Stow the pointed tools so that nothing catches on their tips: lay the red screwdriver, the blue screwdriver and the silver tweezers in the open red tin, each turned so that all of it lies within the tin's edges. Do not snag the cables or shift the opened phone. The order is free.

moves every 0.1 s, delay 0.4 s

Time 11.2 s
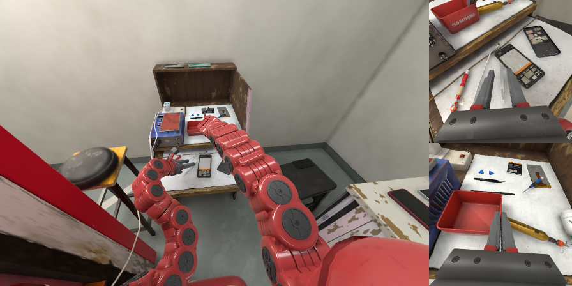C542 R483636438491561579599500511003e506575340 L466646372544560567584500445028e466625293

Re507527498 Le499500500
R500498499e502523499
Re501523497
Re498520498 Le500500500
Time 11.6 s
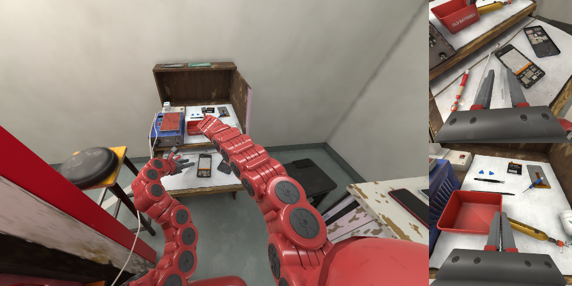C542 R483634438491561579599500511003e509580339 L466644372544560567584500445028e466624293

R500499498501500500500
R500498497e497513497
R501499494e498515495
R501498492501499500500e501515494
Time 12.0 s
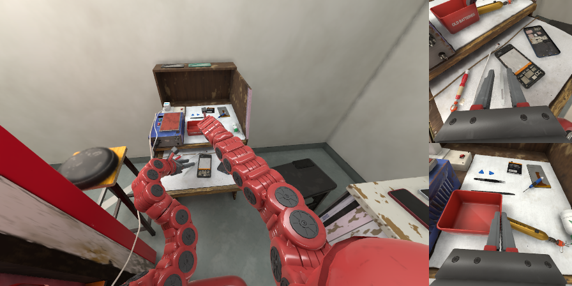C542 R483634438491561579599500511003e510589338 L466645372544560567584500445028e466624293

R501498489
R501499486
R501498484500499500500
R502499483500499500500
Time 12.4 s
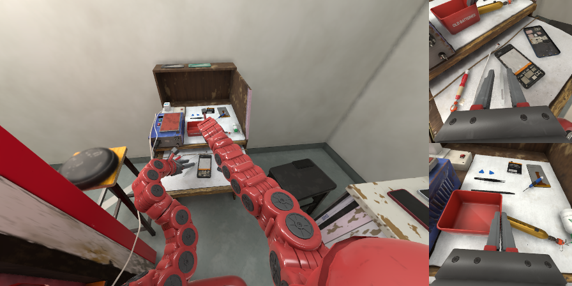C542 R483636436491560579599500511003e510596336 L466647372544560567584500445028e466625293

R501497483
R501499482500498500500
R502498483500498500500
R502498483500497500500
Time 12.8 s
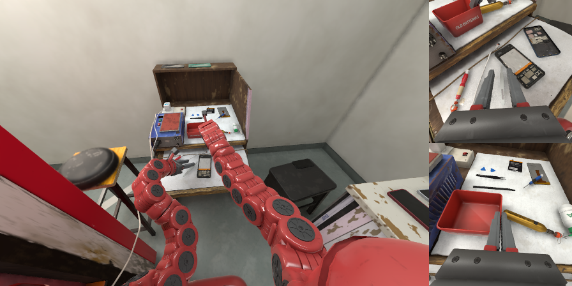C542 R483636431490560579599500513003e510603331 L466647372544560567584500445028e466625293

R502498484500497500500
R501499485500497500500
R501499486500497500500
R501498490
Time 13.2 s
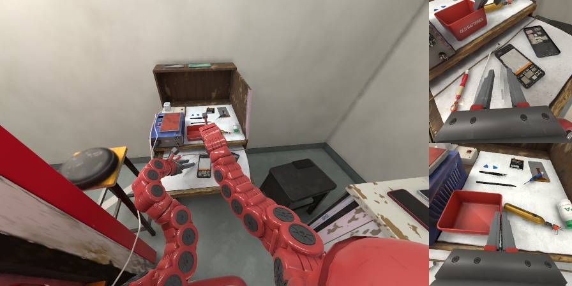C542 R484636425488560579599500516003e509608325 L466647372544560567583500445028e466625293

R501498493500499500521
R501499496
hold
hold
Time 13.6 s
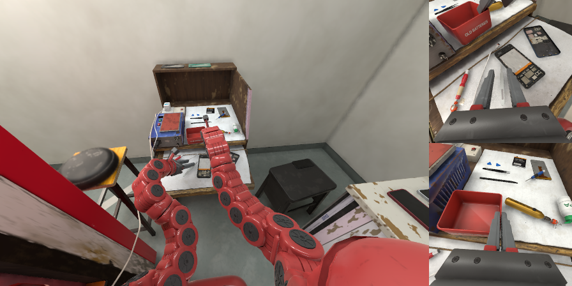C542 R484636420485560578598500519003e508610321 L466647372544560567583500445028e466625293

hold
hold
hold
hold
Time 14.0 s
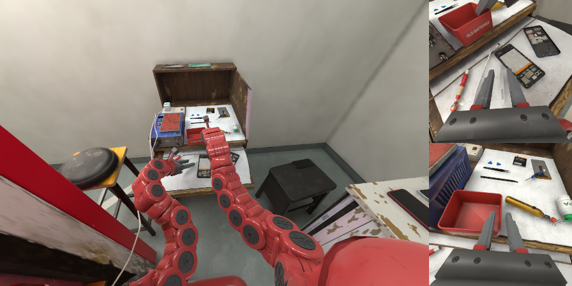C542 R484636419484560578598500520024e508611320 L466647372544560567584500445028e466625293

R500498500
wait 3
R500494499 L501504500
R500489499501500500500 L502509501
R497483504503501501500 L502517501500501500500
R493479510505502502503 L502521501
R486477521509503505500 L501520500
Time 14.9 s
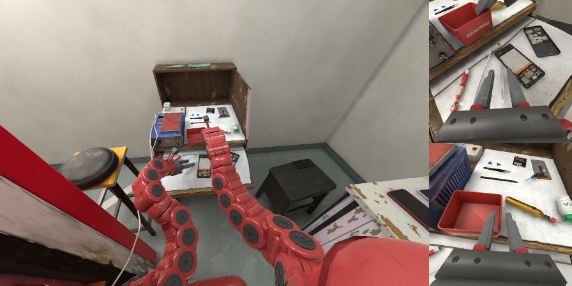C542 R484635419484560578598500520024e508610320 L466647372544560567584500445028e466625293

R480476531513504507505 L501515500
R475483540516501509500
R473488544517498511507 L501502499500500500495
R480493536514493511500
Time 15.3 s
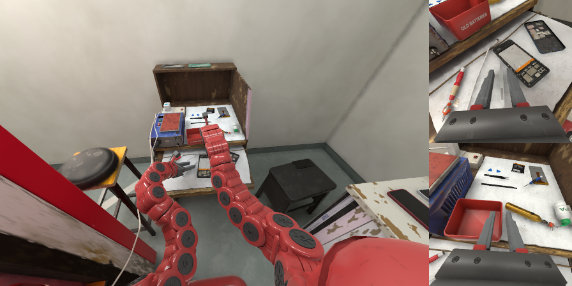C542 R482629423485555582598501517024e507608322 L467654373545560566583500444028e465629291

R488496524509490510500
R494497516506489508500
R495498513505489507500
R497500509504490505500
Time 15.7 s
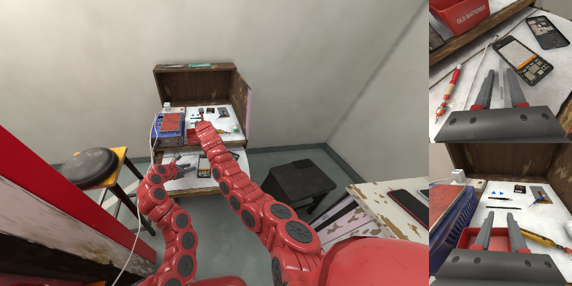C542 R473624438479537590598510519031e509605331 L467656373544560566583500444028e466630291

R501500504502492504500
R507498499500494503500e505455514 L500499499500500500495e499501501
R508495498500495503500e501461512 Le497504501
R504496495499494503500e499471509 L500499499500500500495e497503501
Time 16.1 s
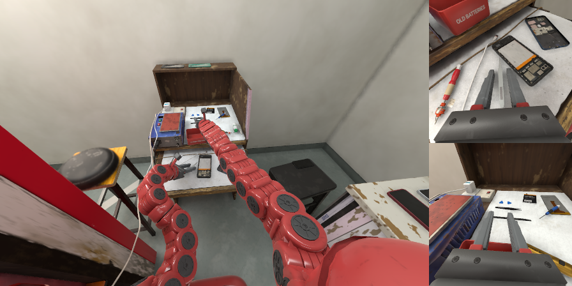C542 R470623444464528589593516532031e516598338 L467656372545560566583500444023e466630291

R499498493499493503500 Le498501501
R498499493499493503500 L500499500501500500496
R500499495499494503500
R502500496499494503500 L501499499500500500497
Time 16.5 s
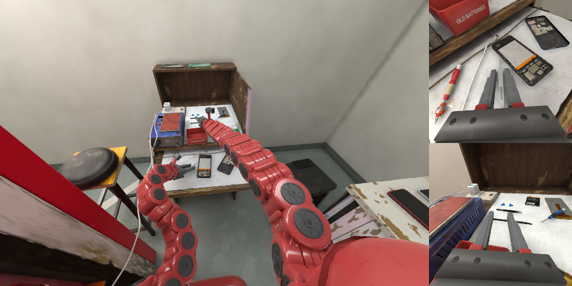C542 R472623445457526586590519539031e518585342 L467656372544560566583500444013e465630291

R502499496500494503500
R505497493499491503500
R510493483496485506500
R517489470491478508500
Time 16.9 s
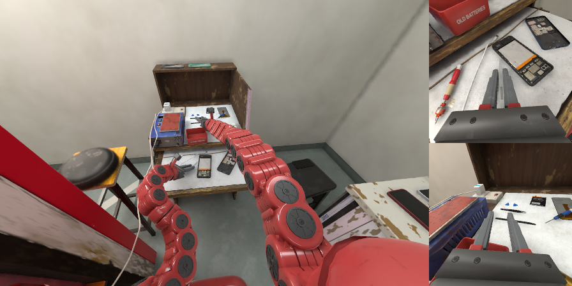C542 R472623444449525582586524546031e520583344 L467656373544560567583500444010e465630290

R522487457486475509500 L500500500
R525486448483475508500
R526482443481477508500
R525479441481477508500
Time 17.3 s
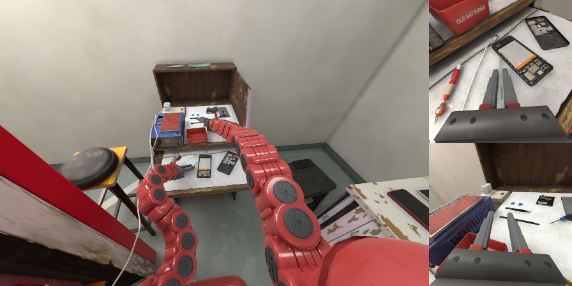C542 R475621439434525571575531558031e529583345 L467656372545560566583500444010e465630290

R525475443481478508500
R524477446481479508500
R521478452483481508500
R516481461486484508500
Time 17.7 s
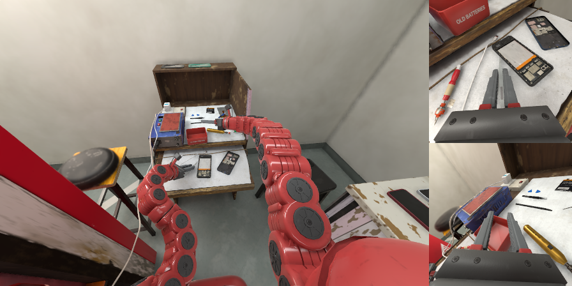C542 R483615421415529544553552567031e546572346 L467656373545560566583500444010e465630291

R511486472490489507500
R507490482495493505500
R503494490498496503500
hold
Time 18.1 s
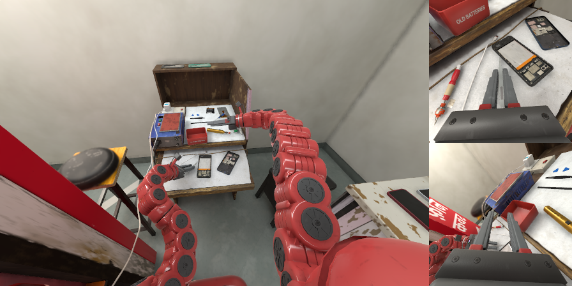C542 R491608403406528518532571563031e558571344 L467656373545560566583500444010e465630291

R499498498500499500500
hold
hold
L499495498
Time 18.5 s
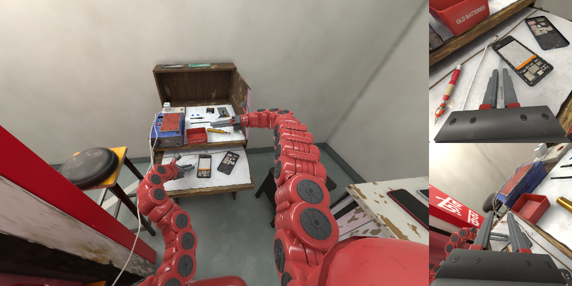C542 R493606399404524510526575561031e560575344 L467656373545560566583500444010e465630291

L499490498
L500481501501500500500
L502474505502500500500
L505465512503500501500
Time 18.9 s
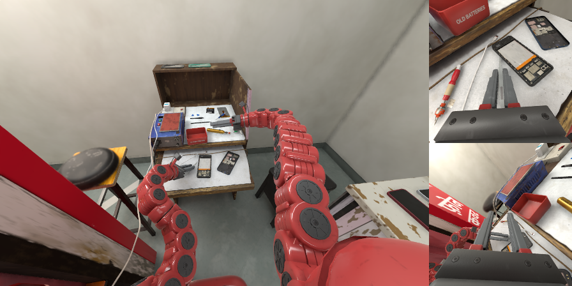C542 R493606399404525510526575561031e560575344 L467656373545560566583500444010e465630291

L509458519504500502500
L511453526504500502500
L513452531503500502500
L511452535502501503500
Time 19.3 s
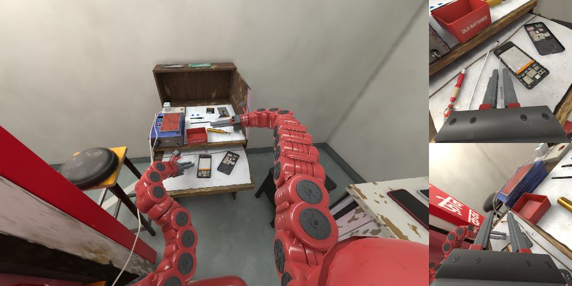C542 R493606399404525510525575561031e560575344 L467648374544559567583501444010e465626293

L509455538500502504500e477468534
L506462541498503504500e463470540
L503472544495503504500e450469543
L499484544494502502500e446467543
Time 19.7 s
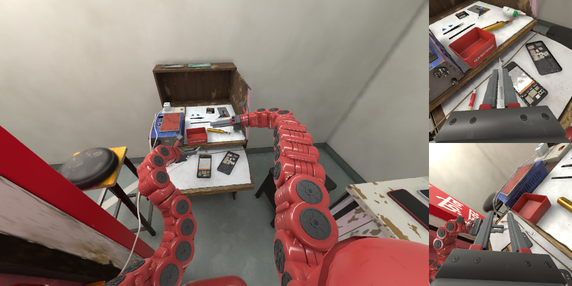C542 R493606399404525510525575561031e560575344 L472631385543558569583506444010e465615301

L496493543493502501500e450463540
R500498498 L494499539493502500500e460460536
L494501533494501500500e474461532
L495502528496501499500e483462526
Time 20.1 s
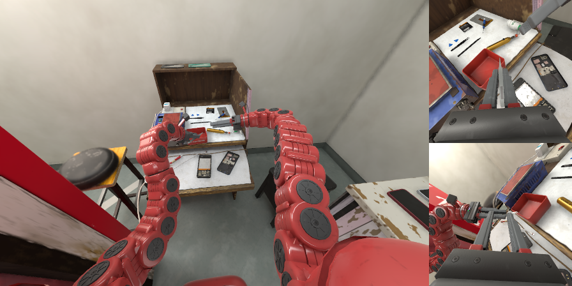C543 R493606399404525510526575561031e560574344 L474620402542565564580507440010e450602316

L496504524497501499500e493461521
Re500506501 L496504520497501500500e499458519
Re500505500 L496501514498500500500e504462515
R500499498 L498499507499499499500e504475508
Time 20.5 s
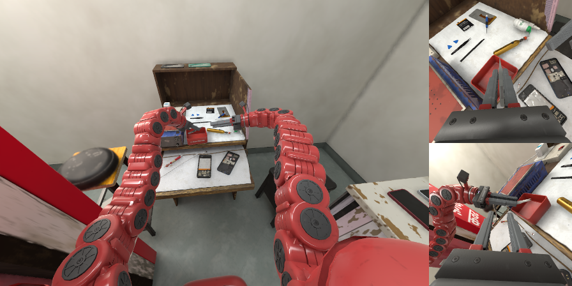C543 R493606399404525510526575561031e561574344 L473621415543571557578503438010e439588328

Le503489504
hold
R499498498
L499500497
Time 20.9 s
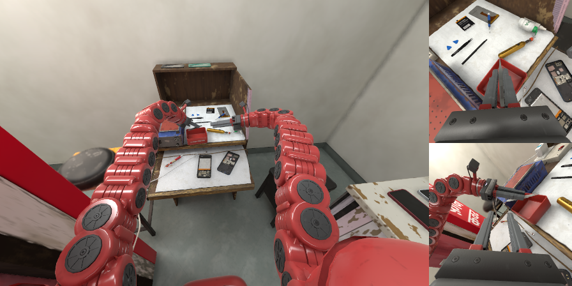C543 R493606399404525510525575561031e560574344 L472623421544572554578500437010e439575334

hold
L499499497
hold
hold
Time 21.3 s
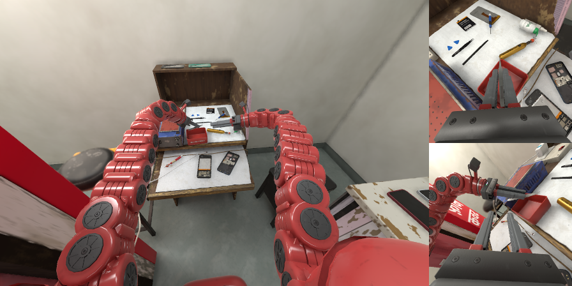C543 R493606399404525510525575561031e561575344 L472623421544572554578500437010e439575334

R500499498
hold
L500499496
hold
hold
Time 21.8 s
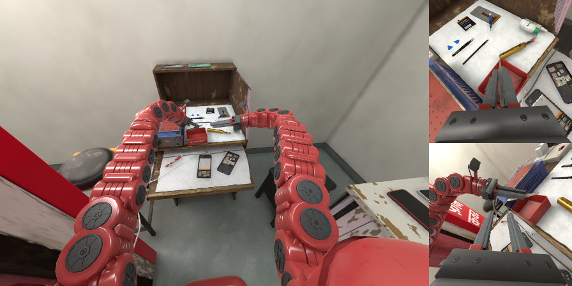C543 R493606399404525510525575561031e560575344 L472623421544572554578500437010e439575334

hold
hold
hold
L498503497500499500500
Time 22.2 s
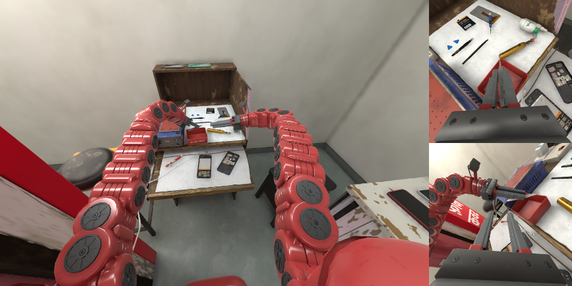C543 R493606399404525510525575561031e561575344 L472623421544572554578500437010e438576333

L497509497500498501500
L497519497501497501500
L498527497501497500500
L498531498
L499531498
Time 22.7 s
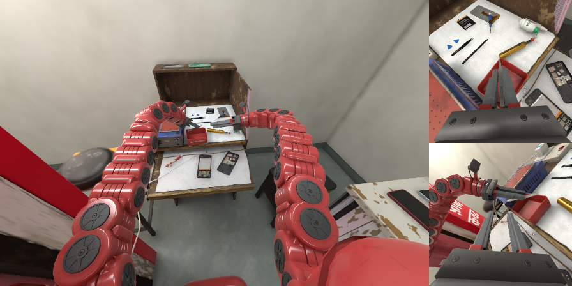C543 R493606399404525510525575561031e560575344 L471625421543572554579500438010e438577333

L498525499
L500520498
L500514498
L501509498500500500511
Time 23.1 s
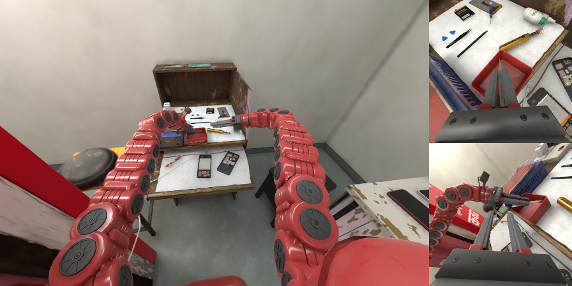C543 R493606399404525510525575561031e561575344 L471636420542572556580500440010e438586332

hold
hold
L500499498
hold
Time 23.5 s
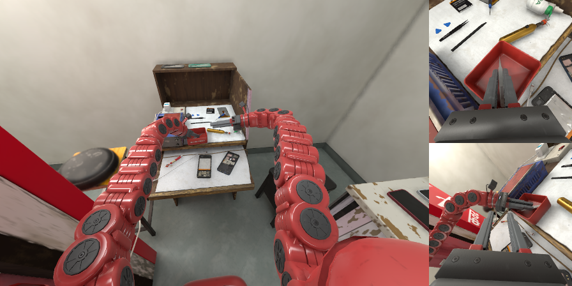C543 R493606399404525510525575561031e561575344 L470642420542572556580500440010e438590332

hold
L500494498
L500488498
L500478498
L500471497
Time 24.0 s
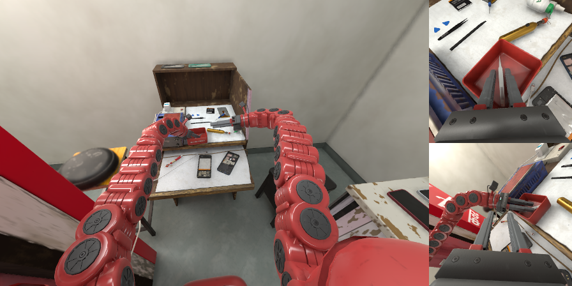C543 R493606399404525510525575561031e561575344 L471642420541572556580500440021e438590332

L499465496501501499500
L496463494501503498504
L495467489502507495500
L492475481503510492509
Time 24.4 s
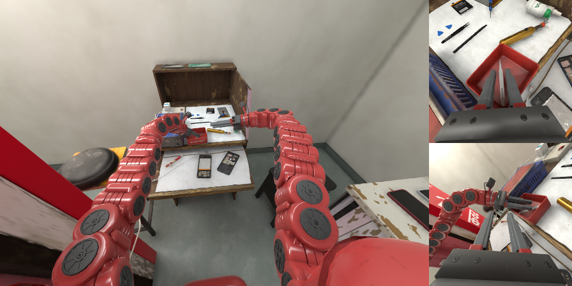C543 R493606399404525510525575561031e561575344 L471636420541572556580500440021e438586332

L490485470505512490500e470529483
L489494458506512489500e468541474
L488502448506510490500e475548465
L487507444505507492500e488547460
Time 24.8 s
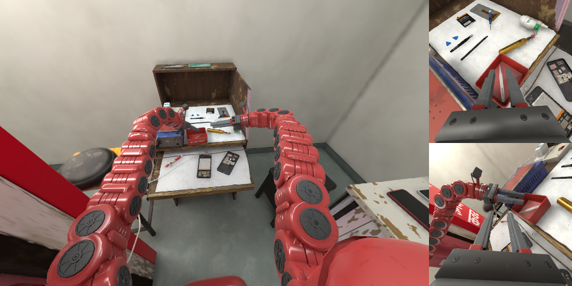C543 R493606399404525510525575561031e560575344 L469624417548568555576498435030e433585330

R500498498 L483515447503503495500
L478523454501499499503
R500499498 L470535464498497503500
L463542475496495506500
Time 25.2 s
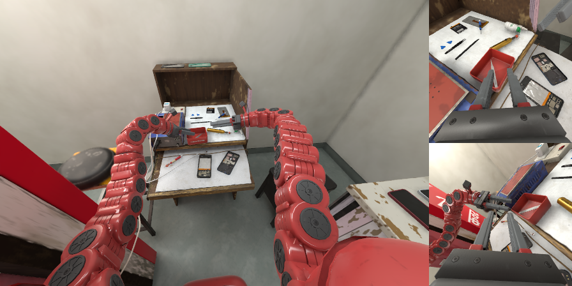C543 R493605399404525510525575561031e561574344 L464624401561558553568495427030e426602318

R500499498 L460541485495495508500
L460534492495495509500
L469526495495496508500
R500499498 L478518497496497507500
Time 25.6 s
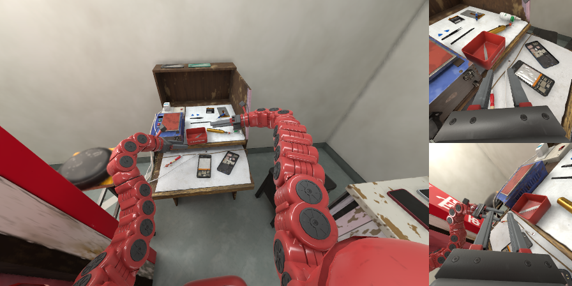C542 R493606399404525510525575561031e560575344 L454635387559559556571496430033e429617308

L489509499
hold
R500498499
hold
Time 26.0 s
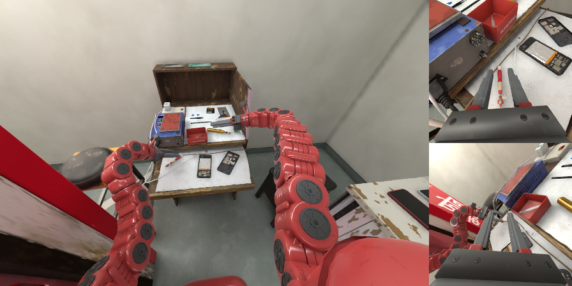C542 R493606399404525510525575561031e561574344 L442645385549567556575500434033e426620306

hold
hold
hold
L500499500
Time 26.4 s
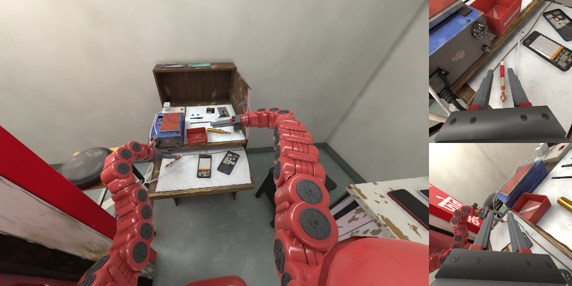C542 R493605399404525510526575561031e561574344 L440646385548568555575500434033e426620306

hold
hold
L500498500
hold
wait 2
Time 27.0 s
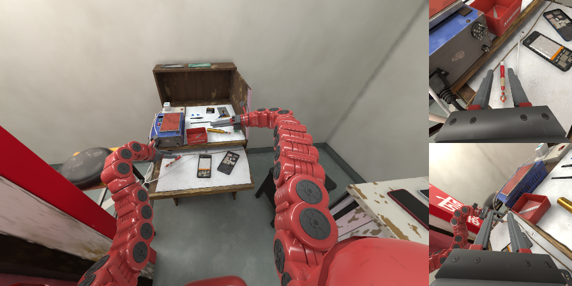C542 R493606399404525510525575561031e560575344 L441646385548568555575500434033e425620306

L501503499500502500500
L502509499500503500500
L502517498500504500500
L502520498500504499500
L501518498
L501513498
L500507499
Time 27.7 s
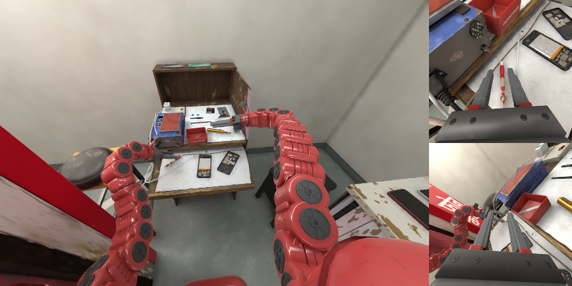C542 R493606399404525510525575561031e560575344 L441649385549569554574500432033e425621306

hold
hold
L500498499501500501496
hold
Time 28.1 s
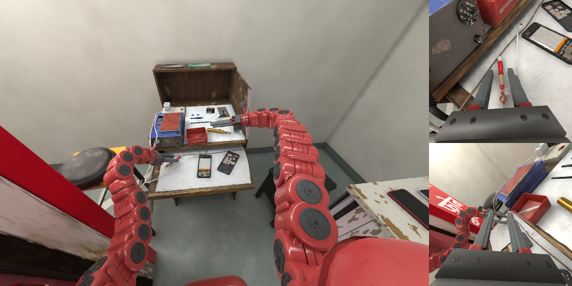C543 R493606399404525510525575561031e561575344 L441655385551568552572499430033e424624306

L501499499500500500496
hold
L500499499500500500496
hold
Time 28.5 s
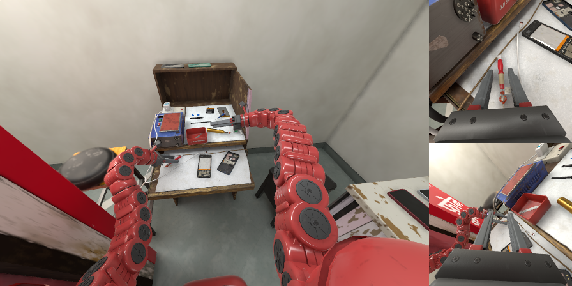C542 R493606399404525510525575561031e561575344 L441656385551568552572500430029e424624305

L500498499500500500496
hold
L500499499500500500496
hold
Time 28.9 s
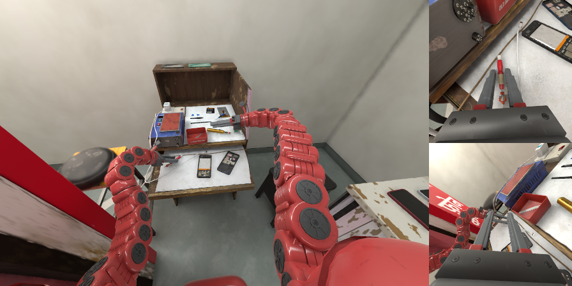C543 R493606399404525510525575561031e561575344 L441656385551568552572500430021e424624305

L500499499500500500497
hold
L500499500500500500497
L500499500500500500497
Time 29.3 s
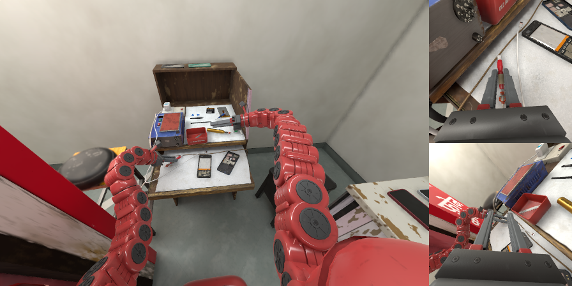C542 R493606399404525510525575561031e560575344 L441656385551568552572500430013e424624305

L500499499500500500497
hold
hold
L500495499
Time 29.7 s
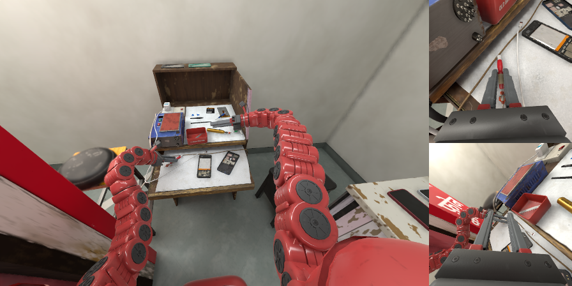C542 R493606399404525510525575561031e560575344 L441656385551568552572500430012e424624306

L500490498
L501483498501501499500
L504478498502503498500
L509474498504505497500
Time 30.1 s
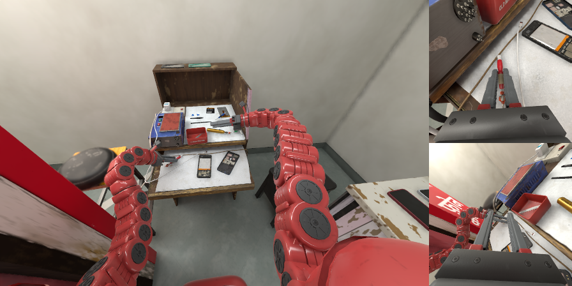C542 R493606399404525510525575561031e560575344 L441655385551568552572500430012e424624306

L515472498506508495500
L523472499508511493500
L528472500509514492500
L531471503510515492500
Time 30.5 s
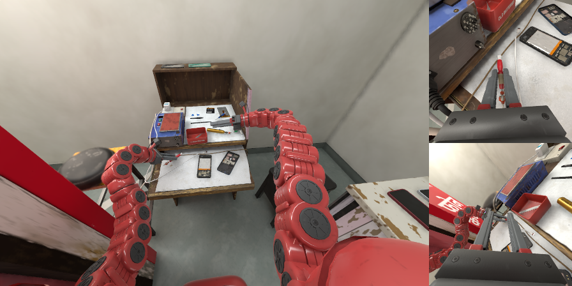C542 R493606399404525510525575561031e561575344 L443649384554566552570500428013e423621306

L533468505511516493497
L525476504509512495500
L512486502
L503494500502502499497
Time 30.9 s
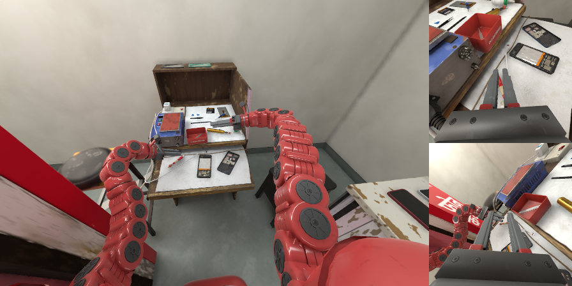C542 R493606399404525510525575561031e560575344 L452639385567556549558503418009e420618307

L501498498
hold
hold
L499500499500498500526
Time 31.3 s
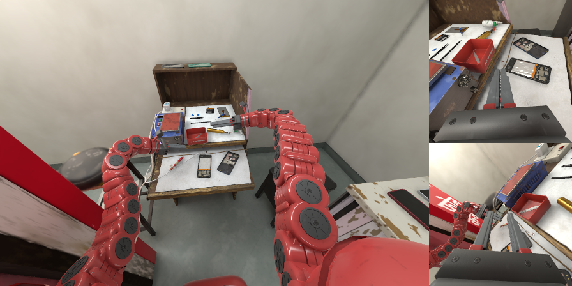C543 R493606399404525510525575561031e560575344 L458633386574549546549507413000e418614309

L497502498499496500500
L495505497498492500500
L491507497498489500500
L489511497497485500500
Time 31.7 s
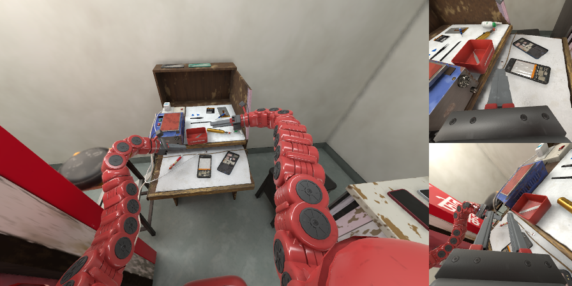C543 R493606399404525510525575561031e560575344 L458633386574549546549507413000e418614309

L486514498497483501500
L485515498496482501500
L484515498495482501500
L484514497495481502500
